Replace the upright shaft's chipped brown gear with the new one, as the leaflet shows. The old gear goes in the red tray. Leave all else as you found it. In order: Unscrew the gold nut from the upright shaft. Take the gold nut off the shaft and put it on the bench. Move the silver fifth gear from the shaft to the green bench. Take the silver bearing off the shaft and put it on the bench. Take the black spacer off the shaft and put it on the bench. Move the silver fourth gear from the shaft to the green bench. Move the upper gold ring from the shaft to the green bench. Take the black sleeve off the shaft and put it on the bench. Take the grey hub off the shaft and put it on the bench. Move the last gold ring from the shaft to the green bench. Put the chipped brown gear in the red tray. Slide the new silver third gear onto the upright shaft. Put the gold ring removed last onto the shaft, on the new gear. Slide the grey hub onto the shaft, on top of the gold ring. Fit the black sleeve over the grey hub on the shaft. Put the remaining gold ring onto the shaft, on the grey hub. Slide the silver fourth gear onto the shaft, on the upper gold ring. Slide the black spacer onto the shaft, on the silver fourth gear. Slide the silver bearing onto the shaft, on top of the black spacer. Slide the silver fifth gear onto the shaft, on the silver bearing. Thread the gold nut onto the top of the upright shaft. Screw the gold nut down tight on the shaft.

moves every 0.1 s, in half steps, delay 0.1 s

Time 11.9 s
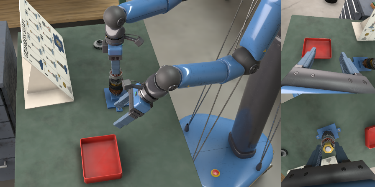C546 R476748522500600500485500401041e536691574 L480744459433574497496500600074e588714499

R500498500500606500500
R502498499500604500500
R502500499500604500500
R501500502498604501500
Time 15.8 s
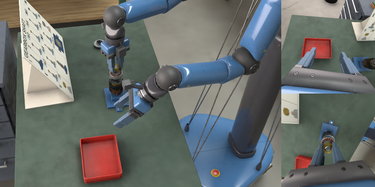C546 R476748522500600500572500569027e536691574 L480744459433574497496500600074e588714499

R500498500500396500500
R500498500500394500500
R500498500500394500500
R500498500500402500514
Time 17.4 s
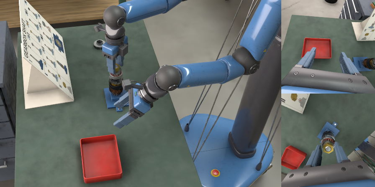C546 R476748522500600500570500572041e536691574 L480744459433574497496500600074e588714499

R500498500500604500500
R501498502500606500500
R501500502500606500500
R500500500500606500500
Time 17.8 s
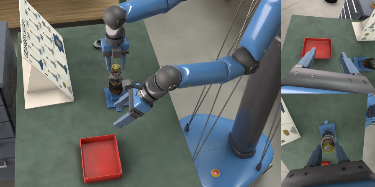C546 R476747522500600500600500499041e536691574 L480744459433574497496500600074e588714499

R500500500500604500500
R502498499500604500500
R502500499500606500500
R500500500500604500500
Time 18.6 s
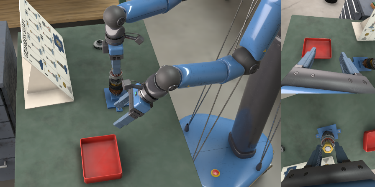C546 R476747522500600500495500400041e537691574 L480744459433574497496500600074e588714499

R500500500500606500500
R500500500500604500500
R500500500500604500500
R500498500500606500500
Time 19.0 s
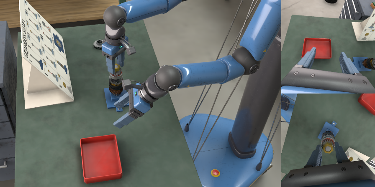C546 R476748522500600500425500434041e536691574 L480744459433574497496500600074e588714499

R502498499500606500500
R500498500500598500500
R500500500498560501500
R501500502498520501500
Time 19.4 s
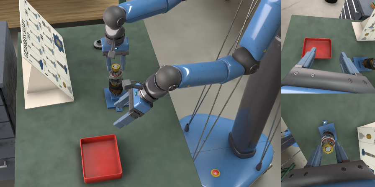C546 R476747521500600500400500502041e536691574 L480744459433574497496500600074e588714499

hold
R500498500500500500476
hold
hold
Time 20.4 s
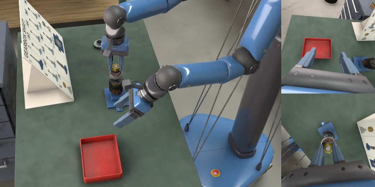C546 R476747522500600500400500506027e537691574 L480744459433574497496500600074e588714499

R500500500500410500500
R500500500500396500500
R500500500500396500500
R500500500500396500500
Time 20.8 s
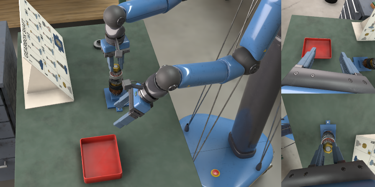C546 R476747522500600500411500454027e536691574 L480744459433574497496500600074e588714499

R500500500500394500500
R500500500500394500500
R500500500500396500500
R500500500500396500500
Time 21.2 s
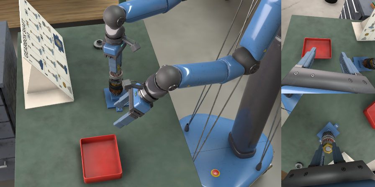C546 R476747522500600500472500404027e536691574 L480744459433574497496500600074e588714499

R500500500500394500500
R500500500500394500500
R500500500500396500500
R500500500500396500500
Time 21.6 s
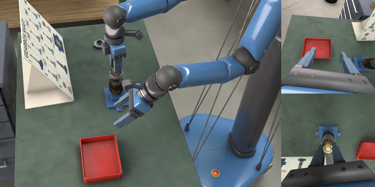C546 R476747522500600500558500419027e536691574 L480744459433574497496500600074e588714499

R500500500500394500500
R500500500500394500500
R500500500500396500500
R500500500500396500500
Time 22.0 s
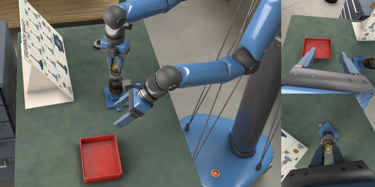C546 R476747522500600500599500486027e536691574 L480744459433574497496500600074e588714499

R500500500500394500500
R500500500500394500500
R500500500500396500500
R500500500500396500500
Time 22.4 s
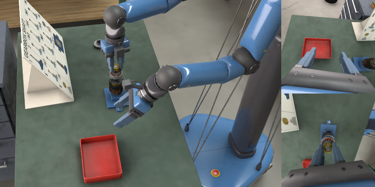C546 R476747522500600500579500562027e536691574 L480744459433574497496500600074e588714499

R500500500500394500500
R500500500500394500500
R500500500500396500500
R500500500500396500500
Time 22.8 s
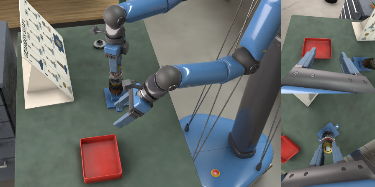C546 R476747522500600500510500599027e537691574 L480744459433574497496500600074e588714499

R500500500500402500514
R500500500500440500500
R500500500500480500500
hold
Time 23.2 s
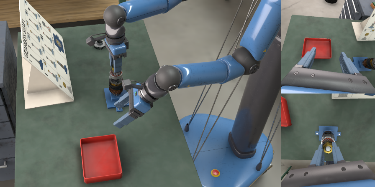C546 R476747522500600500455500589038e537691574 L480744459433574497496500600074e588714499

R500500500500508500500
R500498500500544500500
R500498500500584500500
R500498500500602500500
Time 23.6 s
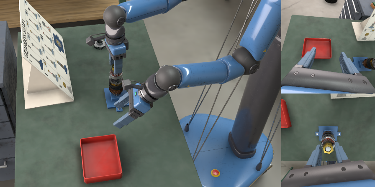C546 R476747522500600500477500597041e536691574 L480744459433574497496500600074e588714499

R500500500500606500500
R500500500500604500500
R503500501500604500500
R503498501500606500500
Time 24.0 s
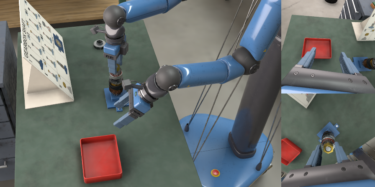C546 R476747522500600500554500584041e537691574 L480744459433574497496500600074e588714499

R500500500500604500500
R500500500500604500500
R500498500500606500500
R500498500500606500500
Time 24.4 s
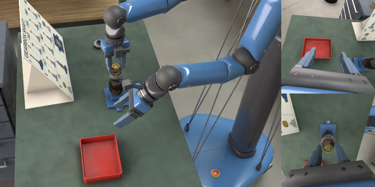C546 R476747522500600500598500520041e537691574 L480744459433574497496500600074e588714499

R500500500500606500500
R500500500500604500500
R500498500500604500500
R501498502500606500500
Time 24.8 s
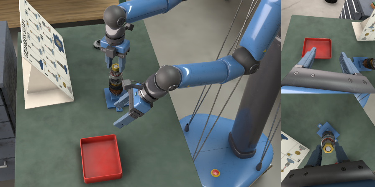C546 R476747521500600500582500443041e536691574 L480744459433574497496500600074e588714499

R501500502500604500500
R500500500500604500500
R500500500498606501500
R502500499498606501500
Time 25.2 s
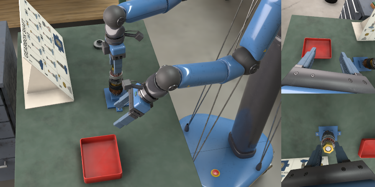C546 R476747522500600500516500401041e536691574 L480744459433574497496500600074e588714499

R502500499500604500500
R500498500500604500500
R500498500500604500500
R501500502500606500500
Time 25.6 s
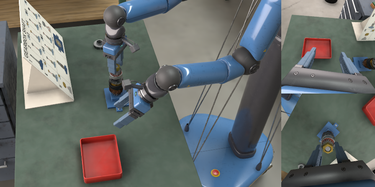C546 R476747522500600500440500420041e536691574 L480744459433574497496500600074e588714499

R500500500500606500500
R500500500500606500500
R500498500498596501500
R501500502500560500500
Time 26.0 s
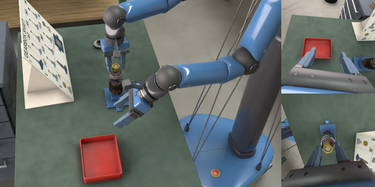C546 R476747521500600500401500488041e536691574 L480744459433574497496500600074e588714499

R501500502500520500500
hold
R502500499500500500476
hold
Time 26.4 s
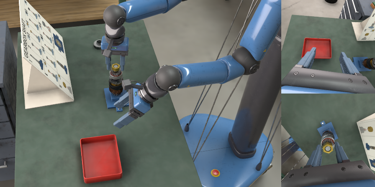C546 R476747522500600500400500505041e536691574 L480744459433574497496500600074e588714499

hold
R500498500
hold
R500498500
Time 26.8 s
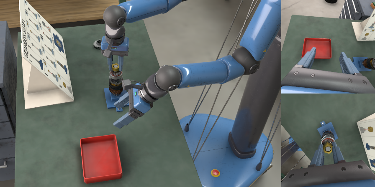C546 R476747522500600500400500505027e537691574 L480744459433574497496500600074e588714499

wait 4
R500496500
hold
hold
R500496500500456500500
R500496500500410500500
R500496500500396500500
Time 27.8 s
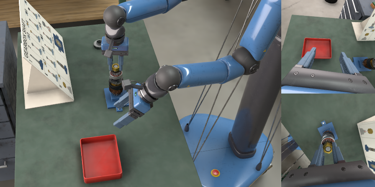C546 R476747522500600500402500482027e537691574 L480744459433574497496500600074e588714499

R500496500500396500500
R500496500500394500500
R500496500500394500500
R500496500500396500500
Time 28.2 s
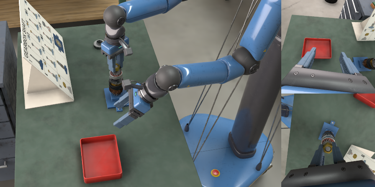C546 R476747522500600500445500417027e537691574 L480744459433574497496500600074e588714499

R500496500500396500500
R500496500500394500500
R500496500500394500500
R500496500500394500500
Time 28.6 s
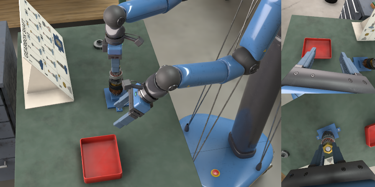C546 R476747522500600500522500402027e537691574 L480744459433574497496500600074e588714499

R500496500500396500500
R500496500500396500500
R500496500500394500500
R500496500500394500500
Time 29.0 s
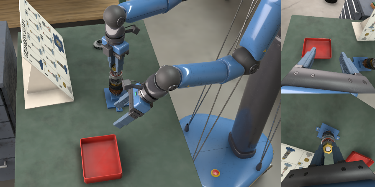C546 R476747522500600500585500448027e537691574 L480744459433574497496500600074e588714499

R500496500500394500500
R500496500500396500500
R500496500500396500500
R500496500500394500500
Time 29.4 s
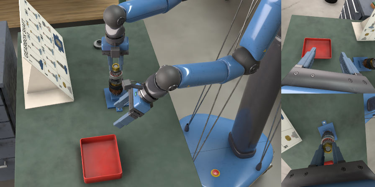C546 R476747522500600500597500526027e536691574 L480744459433574497496500600074e588714499

R500496500500394500500
R500496500500394500500
R500496500500396500500
R500496500500396500500
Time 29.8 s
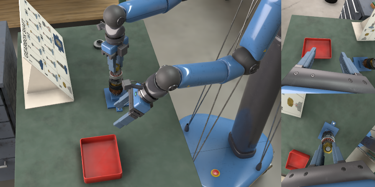C546 R476747522500600500548500588027e536691574 L480744459433574497496500600074e588714499

R500496500500394500500
R500496500500394500500
R500496500500402500514
R500496500500440500500
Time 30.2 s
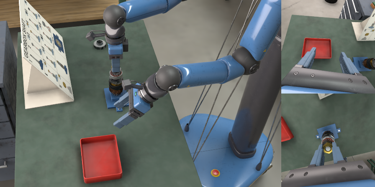C546 R476747522500600500471500596027e536691574 L480744459433574497496500600074e588714499

R500496500500480500500
hold
hold
hold
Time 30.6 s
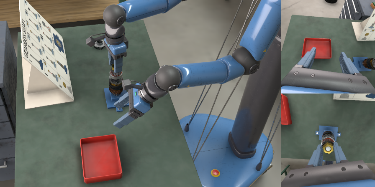C546 R476746521500600500455500589041e536691574 L480744459433574497496500600074e588714499

R503502501500508500500
R503500501500544500500
R500500500500584500500
R500500500500602500500
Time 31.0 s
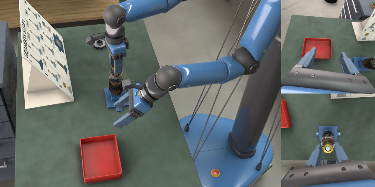C546 R476747522500600500477500597041e536691574 L480744459433574497496500600074e588714499

R501500502500604500500
R503500501500606500500
R500500500500606500500
R500498500500604500500
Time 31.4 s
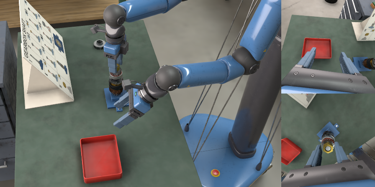C546 R476747522500600500554500584041e537691574 L480744459433574497496500600074e588714499

R500498500500604500500
R500500500500604500500
R500500500500606500500
R502498499500606500500
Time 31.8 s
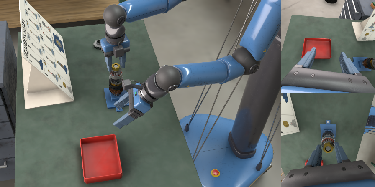C546 R476747522500600500598500519041e536691574 L480744459433574497496500600074e588714499

R502498499500604500500
R501500502500604500500
R501500502500604500500
R500500500500604500500
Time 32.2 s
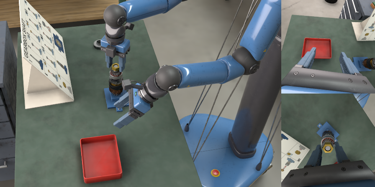C546 R476747522500600500582500443041e537691574 L480744459433574497496500600074e588714499

R500500500500604500500
R500498500500606500500
R500498500498606501500
R500500500498604501500
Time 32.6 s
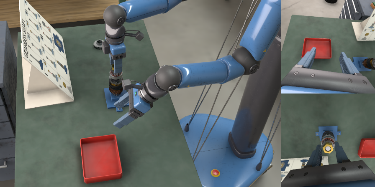C546 R476747521500600500515500401041e537691574 L480744459433574497496500600074e588714499

R501500502499604498500
R500498500499606498500
R500498500500606500500
R500500500500604500500
